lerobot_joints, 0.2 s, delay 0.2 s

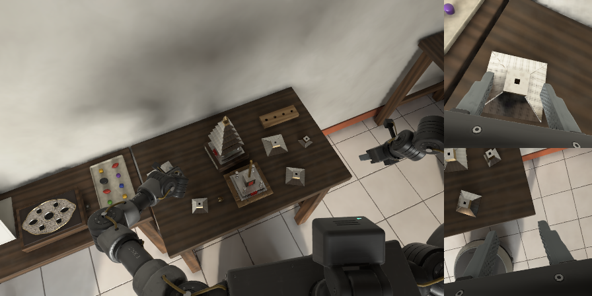R joints 111 67 -121 124 -60 -14 -49, 476 -399 1054, 35 7 -93, 21 -98 0, 54. L joints 58 40 -91 85 -36 -59 -43, 623 356 850, 60 30 -74, 45 -89 0, 64. Torso joints 848. Base. Camera 39 190 2095, 47 -6 -88, -17 -99 -2
{"right_j1.pos": 110.6, "right_j2.pos": 67.0, "right_j3.pos": -120.7, "right_j4.pos": 124.3, "right_j5.pos": -60.3, "right_j6.pos": -14.2, "right_j7.pos": -48.6, "right_grip.pos": 49, "left_j1.pos": 57.7, "left_j2.pos": 40.2, "left_j3.pos": -90.5, "left_j4.pos": 85.4, "left_j5.pos": -36.0, "left_j6.pos": -58.6, "left_j7.pos": -43.3, "left_grip.pos": 58, "t1.pos": 848.1, "forward.pos": 0.0, "left.pos": 0.0, "turn_left.pos": 0.0}

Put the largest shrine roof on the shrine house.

{"right_j1.pos": 110.5, "right_j2.pos": 66.8, "right_j3.pos": -120.8, "right_j4.pos": 124.3, "right_j5.pos": -60.4, "right_j6.pos": -14.4, "right_j7.pos": -48.6, "right_grip.pos": 49, "left_j1.pos": 57.9, "left_j2.pos": 39.5, "left_j3.pos": -91.5, "left_j4.pos": 83.3, "left_j5.pos": -34.0, "left_j6.pos": -57.2, "left_j7.pos": -44.6, "left_grip.pos": 46, "t1.pos": 848.1, "forward.pos": 0.0, "left.pos": 0.0, "turn_left.pos": 0.0}
